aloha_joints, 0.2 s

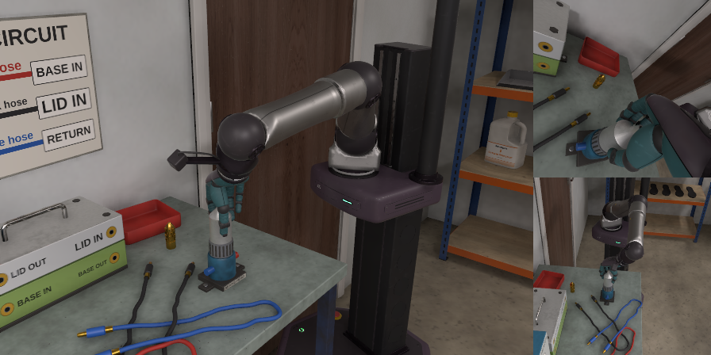R joints -46 57 -42 47 2 105 118, 585 195 127, -1 0 -100, -26 -97 0, 37, tips 15 19 125, 21 72 127, 4 71 127, -12 66 122, -28 69 109. Torso joints 614. Base. Camera 1002 992 582, -51 -78 -37, -84 55 0
[-0.798, 0.989, -0.737, 0.819, 0.039, 1.825, 2.059, 0.39, 0.015, 0.019, 0.125, 0.021, 0.072, 0.127, 0.004, 0.071, 0.127, -0.012, 0.066, 0.122, -0.028, 0.069, 0.109, 0.614, 0.000, 0.000, 0.000]

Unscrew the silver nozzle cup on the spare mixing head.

[-0.798, 0.991, -0.736, 0.816, 0.041, 1.825, 2.060, 0.22, 0.017, 0.045, 0.118, 0.020, 0.059, 0.123, 0.004, 0.065, 0.124, -0.012, 0.067, 0.122, -0.028, 0.068, 0.109, 0.614, 0.000, 0.000, 0.000]
